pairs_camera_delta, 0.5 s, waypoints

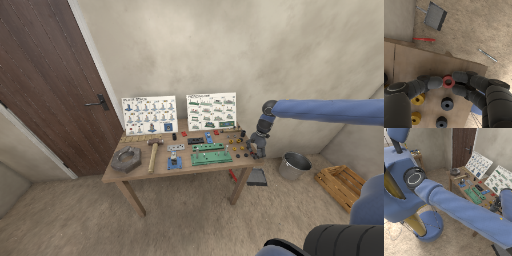R 423 181 896, 0 80 61, 29 58 -76, 17, tips 0 -22 158, 15 17 160, -15 19 160. Base. Head -14 38. Camera 1502, -1 -79 -62

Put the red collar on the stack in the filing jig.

position x=+0 y=-46 z=-36 grip=-15 thumb thumb_x=+0 thumb_y=+3 thumb_z=-1 index index_x=+0 index_y=-3 index_z=-1 middle middle_x=+0 middle_y=-4 middle_z=-2 | base forward=+0 left=+0 turn_left=+0.0
